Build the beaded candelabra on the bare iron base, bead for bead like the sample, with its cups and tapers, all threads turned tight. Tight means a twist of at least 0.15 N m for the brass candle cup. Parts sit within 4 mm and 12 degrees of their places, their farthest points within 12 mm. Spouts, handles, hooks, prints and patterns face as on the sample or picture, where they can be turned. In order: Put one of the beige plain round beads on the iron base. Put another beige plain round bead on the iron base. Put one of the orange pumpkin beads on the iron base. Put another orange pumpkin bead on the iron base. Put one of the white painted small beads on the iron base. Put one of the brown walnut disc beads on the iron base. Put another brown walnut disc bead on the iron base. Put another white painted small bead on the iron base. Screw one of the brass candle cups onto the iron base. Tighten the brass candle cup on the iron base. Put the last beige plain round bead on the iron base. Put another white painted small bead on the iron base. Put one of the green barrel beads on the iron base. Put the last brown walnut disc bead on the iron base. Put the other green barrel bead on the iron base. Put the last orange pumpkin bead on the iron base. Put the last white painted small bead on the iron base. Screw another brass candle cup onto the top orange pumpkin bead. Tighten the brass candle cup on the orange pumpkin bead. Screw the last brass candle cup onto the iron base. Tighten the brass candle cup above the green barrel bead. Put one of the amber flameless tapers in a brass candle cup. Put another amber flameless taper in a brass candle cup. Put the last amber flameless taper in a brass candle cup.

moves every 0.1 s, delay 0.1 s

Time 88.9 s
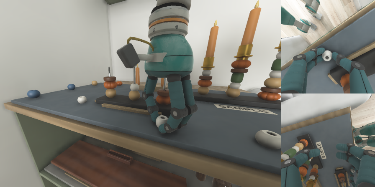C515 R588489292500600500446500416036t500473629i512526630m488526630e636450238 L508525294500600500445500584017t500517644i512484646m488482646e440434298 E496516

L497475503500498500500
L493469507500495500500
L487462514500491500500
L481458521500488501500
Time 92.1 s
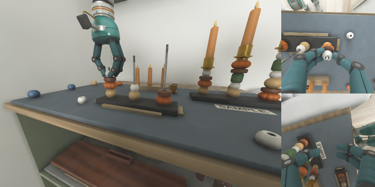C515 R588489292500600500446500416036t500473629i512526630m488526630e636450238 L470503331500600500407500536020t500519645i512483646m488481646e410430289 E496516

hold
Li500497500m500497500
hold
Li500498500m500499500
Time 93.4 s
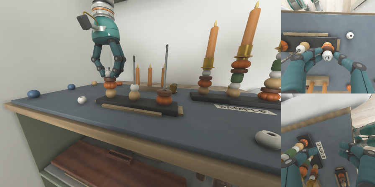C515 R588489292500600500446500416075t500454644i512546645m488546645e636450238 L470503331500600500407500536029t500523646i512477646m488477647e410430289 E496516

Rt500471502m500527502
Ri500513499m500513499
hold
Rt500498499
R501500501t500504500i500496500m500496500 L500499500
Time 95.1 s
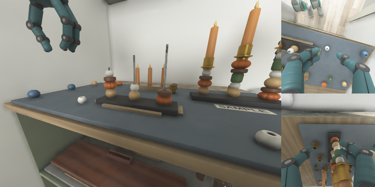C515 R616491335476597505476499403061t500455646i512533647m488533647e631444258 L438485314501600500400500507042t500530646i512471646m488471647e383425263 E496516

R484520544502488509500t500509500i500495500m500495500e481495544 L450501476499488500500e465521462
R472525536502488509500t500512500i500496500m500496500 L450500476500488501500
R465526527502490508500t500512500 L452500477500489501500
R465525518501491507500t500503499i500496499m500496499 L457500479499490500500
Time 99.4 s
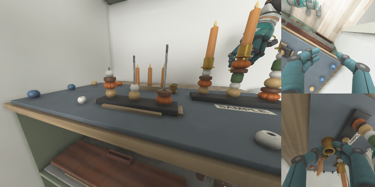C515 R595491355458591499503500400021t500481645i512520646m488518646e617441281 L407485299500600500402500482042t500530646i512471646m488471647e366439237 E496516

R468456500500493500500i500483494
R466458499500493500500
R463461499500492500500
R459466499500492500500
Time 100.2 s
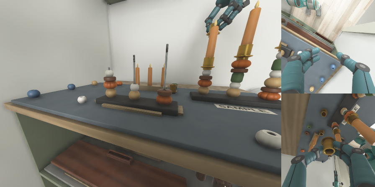C515 R561460353460591489526500403021t500481645i512520646m488518646e600428291 L407485299500600500402500482042t500530646i512471646m488471647e366439238 E496516

R447493496500492501500e476491511
R447498495500492501500
R447502494500492500500
R448505492500492500500
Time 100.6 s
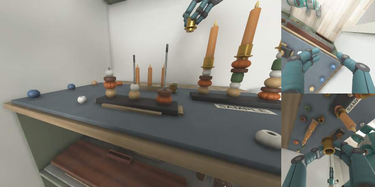C515 R538458351461591485538500407021t500481645i512520646m488518646e589425296 L407485299500600500402500482042t500530646i512471646m488471647e366439238 E496516

R448509490500493500500
R449512488500493501500
R450514487500492501500
R452516486500492501500e476500509
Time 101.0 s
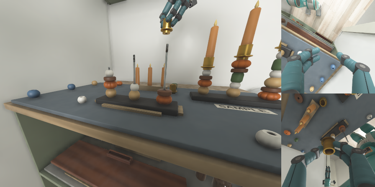C515 R515462346463591480548500412021t500481645i512520646m488518646e579426300 L407485299500600500402500482042t500530646i512471646m488471647e366439238 E496516

R452518485500493500500
R453520485500493500500
R454521484500492500500
R455522484500492501500
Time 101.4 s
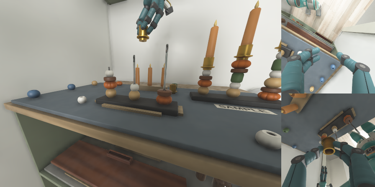C515 R495471339466591476558500418021t500481645i512520646m488518646e567427304 L407485299500600500402500482042t500530646i512471646m488471647e366439238 E496516

R455522484500493501500
R457522484500494500500
R462519486500494500500e470506503
R472514490500495500500
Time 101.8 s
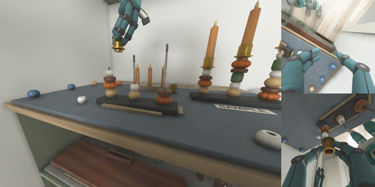C515 R476480332469591472566500425021t500481645i512520646m488518646e554431306 L407485299500600500402500482042t500530646i512471646m488471647e366439238 E496516

R483508493
R493503497500499501500
hold
R500500500
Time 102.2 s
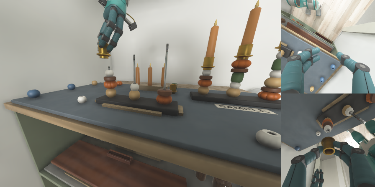C515 R469483330469591471569500427021t500481645i512520646m488518646e550432306 L407485299500600500402500482042t500530646i512471646m488471647e366439238 E496516

hold
hold
R501500502500500499500
R503501503499499497500
R504505505498498495500
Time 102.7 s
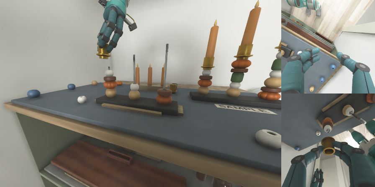C515 R469483330470591471569499427021t500481645i512520646m488518646e549432307 L407485299500600500402500482042t500530646i512471646m488471647e366439238 E496516

R504508506498498495500
R503510505
R502509502500499499500
R501506500
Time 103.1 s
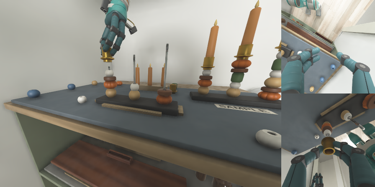C515 R471487332476592468570494429021t500481645i512520646m488518646e546435307 L407485299500600500402500482042t500530646i512471646m488471647e366439237 E496516

hold
hold
hold
R499500500
R499503500
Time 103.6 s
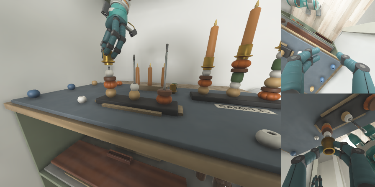C515 R471488332476592468571494430021t500481645i512520646m488518646e546435307 L407485299500600500402500482042t500530646i512471646m488471647e366439238 E496516

R500505500
R500506499
R500505500
R500504500
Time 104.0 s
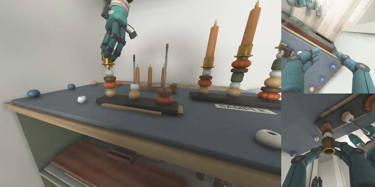C515 R471490332476592468571494430021t500481645i512520646m488518646e546436308 L407485299500600500402500482042t500530646i512471646m488471647e366439238 E496516

hold
hold
R499499500500501500500t500517493i500482493m500487495
hold
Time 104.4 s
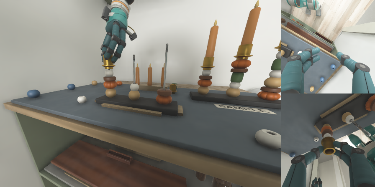C515 R471491332476592468570494429021t500481645i512520646m488519646e546436308 L407485299500600500402500482042t500530646i512471646m488471647e366439238 E496516

hold
Rt500516494i500483494m500488496
Rt500507498i500492498m500495499
Rt500499500i500501500m500501500
Rt500498500i500502500m500502500
Rt500497500i500502500m500502500
R499500500t500496500i500503500m500503500
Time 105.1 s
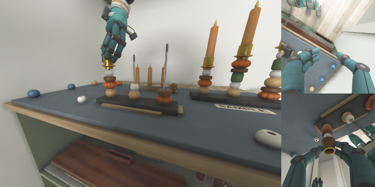C515 R471491332476592468570494429026t500479645i512523647m488521646e546436308 L407485299500600500402500482042t500530646i512471646m488471647e366439238 E496516

Rt500495500i500503500m500504500
Ri500503499
Rt500497500i500501499
hold
Rm500501500
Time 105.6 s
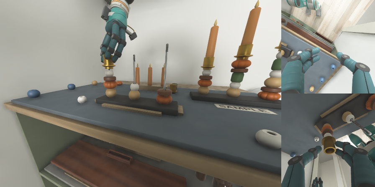C515 R471491332476592468570494429035t500473645i512526646m488526647e546436308 L407485299500600500402500482042t500530646i512471646m488471647e366439238 E496516

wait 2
R500500500501500499500
R500500499503500497500
R500500498507500494500
R500500498510500492500
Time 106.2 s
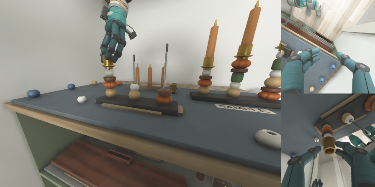C515 R471491332480594473570494429035t500473645i512526646m488526647e545434307 L407485299500600500402500482042t500530646i512471646m488471647e366439237 E496516

R499500498512501491500
R499500497513501490500
R500500498512500490500
R500500498511500491500
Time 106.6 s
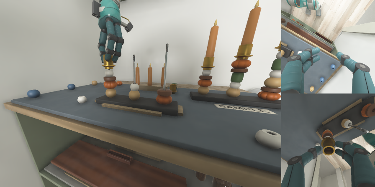C515 R471491331494599491569498427035t500473645i512526646m488526647e541427303 L407485299500600500402500482042t500530646i512471646m488471647e366439238 E496516

R500500498508500494500
R500500499505500496500
R500500500
hold
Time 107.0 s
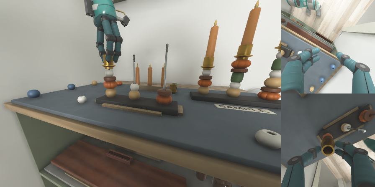C515 R471491331501600499569499427035t500473645i512526646m488526647e538424301 L407485299500600500402500482042t500530646i512471646m488471647e366439238 E496516

hold
Rt500504500i500496500m500495500
hold
Rm500495500
Rt500504501i500496501m500495500
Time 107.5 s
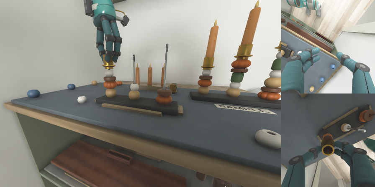C515 R471491331500600499569499427028t500477645i512523646m488521647e538424301 L407485299500600500402500482042t500530646i512471646m488471647e366439238 E496516

Rt500499500i500496500m500495500
Ri500496500m500495500
Ri500495500m500495500
Ri500499500m500498500
Rt500512496i500492497m500491496
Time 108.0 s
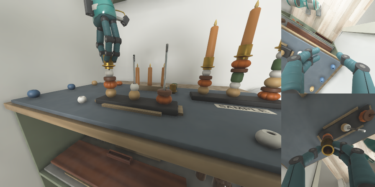C515 R471491331500600499569499427023t500477645i512518647m488516647e538424301 L407485299500600500402500482042t500530646i512471646m488471647e366439238 E496516

Rt500525490i500483492m500482492
Rt500532484i500475489m500475488
hold
Rt500530485i500476489
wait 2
R500500500501507500500
R500500500501521500500
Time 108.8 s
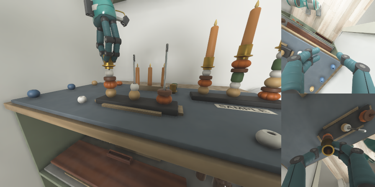C515 R471491331500600499566499425019t500480644i512517646m488515646e538424300 L407485299500600500402500482042t500530646i512471646m488471647e366439237 E496516

R501501500500534500500
R501501500500541500500
R501502500501545500500
R502502500501546499500
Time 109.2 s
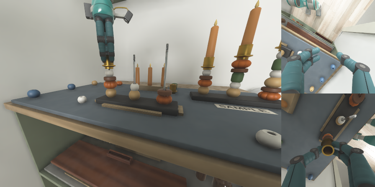C515 R471491331500600500514500401019t500479644i512517646m488515646e537421299 L407485299500600500402500482042t500530646i512471646m488471647e366439238 E496516

R502502500500546499500
R502502500500546499500
R503501500500546499500
R503502499501546499500
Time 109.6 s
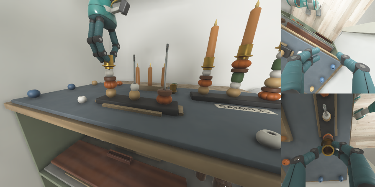C515 R471491331500600499449499414019t500479644i512517646m488515646e535419296 L407485299500600500402500482042t500530646i512471646m488471647e366439238 E496516

R503502499501546499500
R503502499500546499500
R503502499500546499500
R504502498500545499500
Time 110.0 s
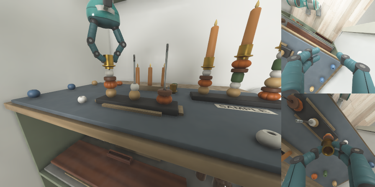C515 R471491331500600499406500466019t500480644i512517646m488515646e532416293 L407485299500600500402500482042t500530646i512471646m488471647e366439237 E496516

R504502498500541499500
R503502498500535499500
R503502498500521499500
hold
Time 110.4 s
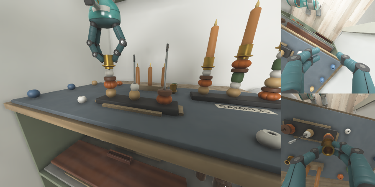C515 R471491331499600499401500514019t500480644i512517646m488515646e530413290 L407485299500600500402500482042t500530646i512471646m488471647e366439238 E496516

hold
R500500500500500500500
hold
hold
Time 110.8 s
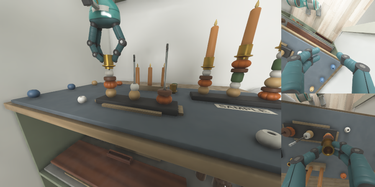C515 R471491331499600499401499515019t500480644i512517646m488515646e530413290 L407485299500600500402500482042t500530646i512471646m488471647e366439238 E496516

hold
Rt500526488i500479492m500479491
R502501499t500511496i500491497m500491497
R503502498499499498500t500499500i500501500m500501500e502502502
Rt500498500i500501500m500501500e501503503
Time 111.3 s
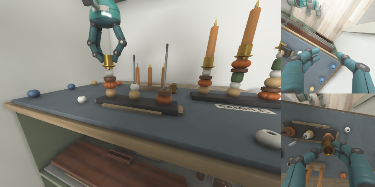C515 R471491331500600499401500515022t500479644i512519646m488517646e531413290 L407485299500600500402500482042t500530646i512471646m488471647e366439238 E496516

Rt500497500i500502500m500502500
Rt500497500i500502500m500501500
Rt500498500
R501501499500500500500t500501500i500500499m500500499
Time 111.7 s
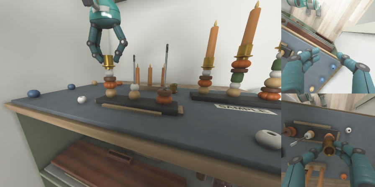C515 R472492331501600499401501514028t500476644i512522646m488521647e531414291 L407485299500600500402500482042t500530646i512471646m488471647e366439237 E496516

R500501499500499500500t500501500m500499499
R500500499500488500500e505504505
R500500499500473500500m500498499
R500500500500460500500e512513514
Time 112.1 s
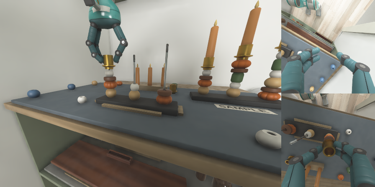C515 R472492331501600499400501495027t500477644i512522645m488521646e533415292 L407485299500600500402500482042t500530646i512471646m488471647e366439238 E496516

R499500500500451500500m500497499
R499500501500447500500
R499499500500446500500
R499500500500445500500
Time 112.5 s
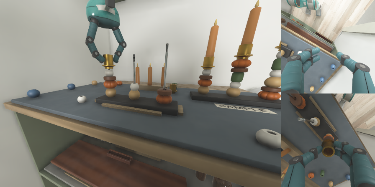C515 R472491331501600500430501428027t500477644i512522645m488520646e537420298 L407485299500600500402500482042t500530646i512471646m488471647e366439238 E496516

R499500500500445500500m500498500
R499500500500445500500
R499500500500446500500
R499500499500446500500
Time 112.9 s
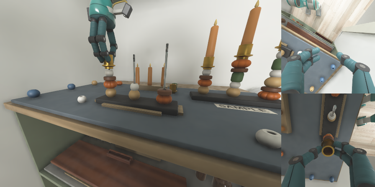C515 R471491331500600501504501400027t500477644i512522645m488519646e539425301 L407485299500600500402500482042t500530646i512471646m488471647e366439238 E496516

R499500499500445500500t500501499
R500500499500445500500m500501500e505507505
R500499499500445500500
R500499499500445500500t500501500
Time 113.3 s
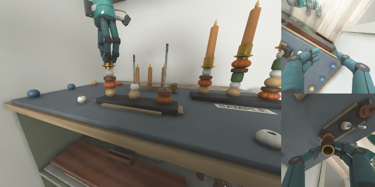C515 R471492331499600501576502434026t500477644i512522645m488519646e541429304 L407485299500600500402500482042t500530646i512471646m488471647e366439237 E496516

R500500500500446500500
R500500500500446500500
R500500500500445500500
R500500499500445500500e501507503
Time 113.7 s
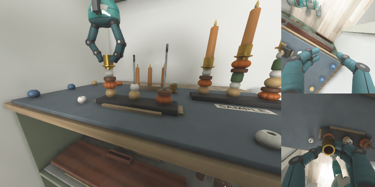C515 R471492331498600500600502510026t500478644i512522645m488520646e543434306 L407485299500600500402500482042t500530646i512471646m488471647e366439238 E496516

R500500499500446500500
R500500500501445500500t500499500
R500500500500445500500i500499500e500505502
R500500500500445500500
